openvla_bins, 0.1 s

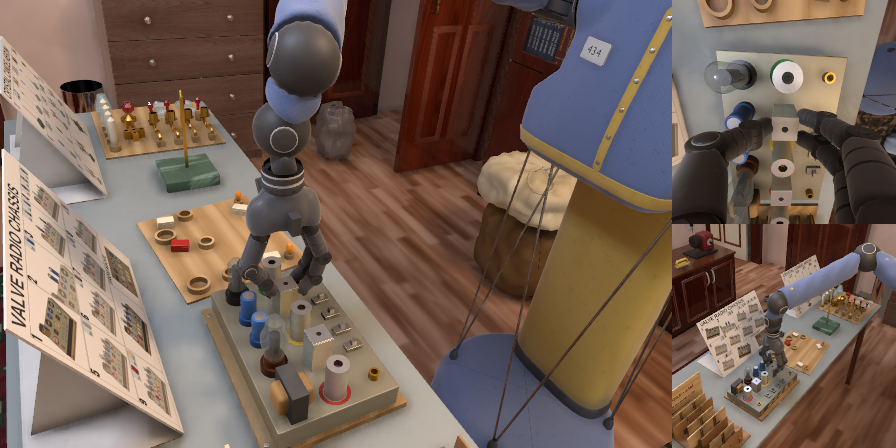R -82 93 829, -4 83 56, 89 -22 39, 25, tips 0 -23 175, 15 24 177, -15 25 177. Base. Camera 651, 8 -83 -55

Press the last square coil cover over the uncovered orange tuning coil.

128 126 127 128 128 128 18 128 128 128 128 128 128 128 128 128 128 128 128
